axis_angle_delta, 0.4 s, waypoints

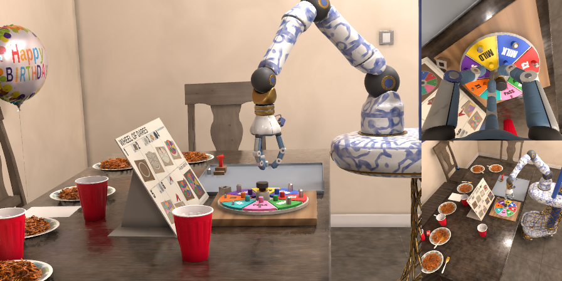R 425 281 889, 0 0 -100, -51 86 0, 26, tips 0 -21 146, 18 10 146, -18 10 146. Base. Camera 270 2279 1292, 16 -97 -16, -99 -15 -5

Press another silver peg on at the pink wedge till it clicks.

position: 0.0 0.0 -0.1; rotation: -0.02 -0.02 -1.00 0.5; gripper: 2.5; thumb: 0.0 0.0 0.0; index: 0.0 0.0 0.0; middle: 0.0 0.0 0.0
base: 1.4 -3.4 0.0
